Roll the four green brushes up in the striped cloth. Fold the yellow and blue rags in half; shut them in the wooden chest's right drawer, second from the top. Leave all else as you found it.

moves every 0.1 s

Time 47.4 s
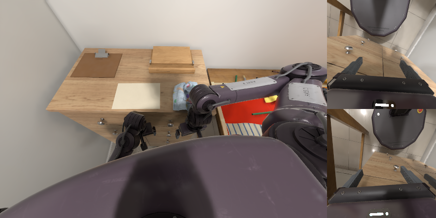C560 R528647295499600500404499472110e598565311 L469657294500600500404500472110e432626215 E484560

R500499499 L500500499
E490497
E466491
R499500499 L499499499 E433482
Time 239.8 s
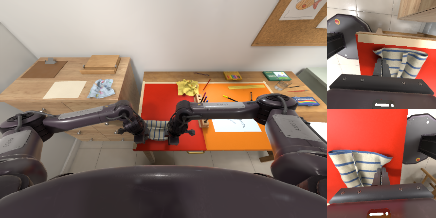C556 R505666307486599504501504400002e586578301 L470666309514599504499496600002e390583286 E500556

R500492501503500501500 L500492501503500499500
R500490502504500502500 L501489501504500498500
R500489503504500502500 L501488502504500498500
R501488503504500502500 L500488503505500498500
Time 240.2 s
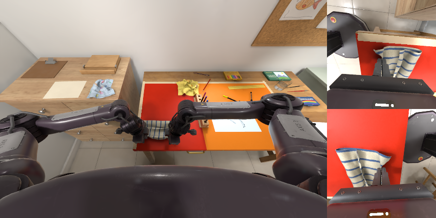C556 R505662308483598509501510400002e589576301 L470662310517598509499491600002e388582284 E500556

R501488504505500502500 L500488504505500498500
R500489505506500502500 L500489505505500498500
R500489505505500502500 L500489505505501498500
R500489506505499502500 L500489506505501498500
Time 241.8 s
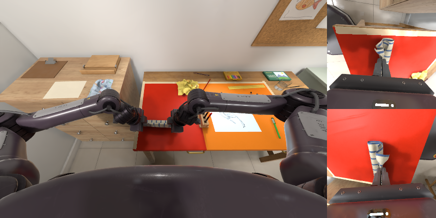C556 R506648322475593525501526403002e596569298 L471648324525593525499474597002e384576282 E500556

R501497510499500501500 L501497510
R501498509498500501500 L501498510499500500500
R502499510 L501499509498500499500
R501499510498500500500 L501500509498500499500
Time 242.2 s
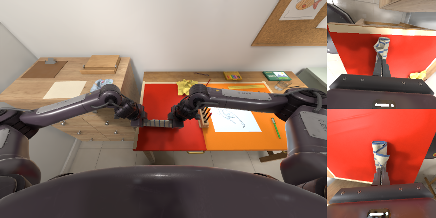C556 R506647327474594523501524403002e596568298 L471647329526594523499477597002e385576284 E500556

R501500509497500500500 L501500509498500500500
R501501509497500501500 L501501510497500500500
R501502509497500501500 L501502510496500499500
R502503509497500501500 L501502509497501499500
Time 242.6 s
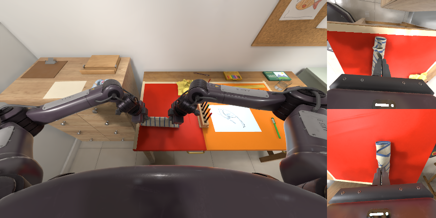C556 R506648332473595518500519402002e595568299 L471648334527595518498482598002e388576287 E500556

R501503509497500500500 L500502509497500500500e506497508
R501503509496500500500 L500503508496500500500
R501503509496500500500 L501504508496500500500
R501504508496500500500 L501505508496500500500
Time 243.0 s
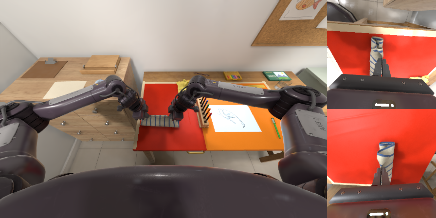C556 R507650336472595512500513401002e593568300 L472650338527595513499487599002e391576290 E500556

R501506507495500500500 L501505507495500500500
R501507506495500500500 L500506507495500500500
R502506506495500500500 L500507507495500500500
R501505505495500500500 L501506505496500500500
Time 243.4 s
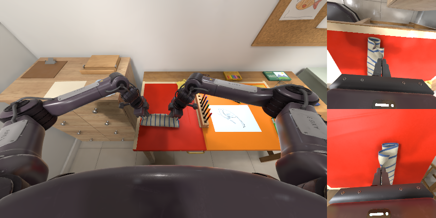C556 R507653340472596505501505400002e590569302 L472653341528596505499495600002e395577293 E500556

R501504504496500500500 L501504504497500500500
R501503503498500500500 L500502503497500500500
R501502502498500500500 L500501501
L500501500499500500500
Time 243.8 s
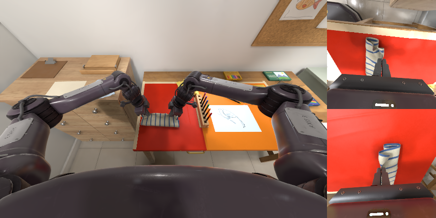C556 R507654342472596500501500400002e587570303 L472654343528596501499500600002e398577295 E500556

hold
hold
hold
R500501500 L500500500
R500503500499500500500 L500502501499500500500
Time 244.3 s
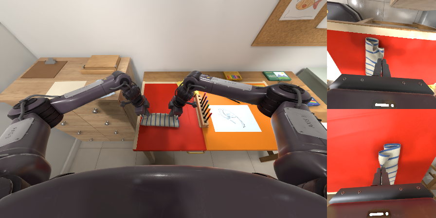C556 R507655342472596500501500400002e587570303 L472655343528596500499500600002e398577295 E500556

R501505501497500500500 L500504502497500500500
R501505502497500500500 L500505502497500500500
R500506502497500500500 L500505503497500501500
R501506502497500500500 L500505502497500501500
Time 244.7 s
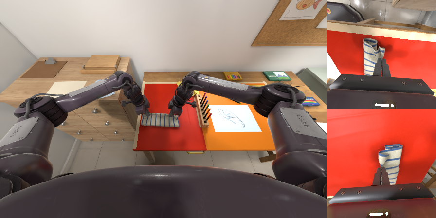C556 R507657343472596495501495400002e584571304 L472657345527596496499505600002e401578297 E500556

R501505502497500500500 L500505502497500500500
R500505501497500500500 L500506502496500500500
R500506501496500499500 L499506501496500500500
R501507499496500499500 L500506500496500500500e510496507
